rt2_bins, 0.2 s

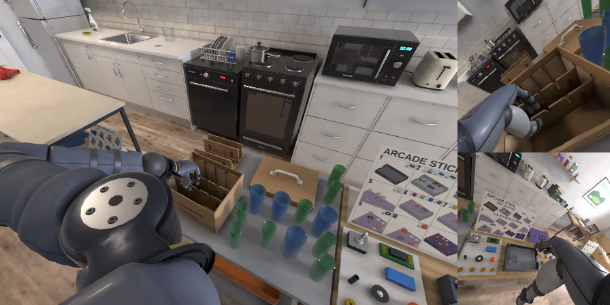R 451 -216 1270, 0 0 -100, 100 0 0, 96, tips 15 -12 123, 21 106 124, 4 106 125, -13 107 122, -28 104 102. L 255 520 901, 4 -1 -100, -92 -39 -4, 18, tips 15 -30 124, 24 -63 126, 6 -63 125, -10 -39 65, -22 -39 58. Base. Head 54 42. Camera 99 69 1475, 43 60 -67, 81 -58 0

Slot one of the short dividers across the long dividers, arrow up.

0 128 128 128 128 128 128 0 128 128 128 128 128 128 128 128 128 128 128 128 128 128 128 129 129 159 128 128 128 206 128 128 128 128 128 128 128 128 128 128 127 129 128 128 128 128 128 128 128 128
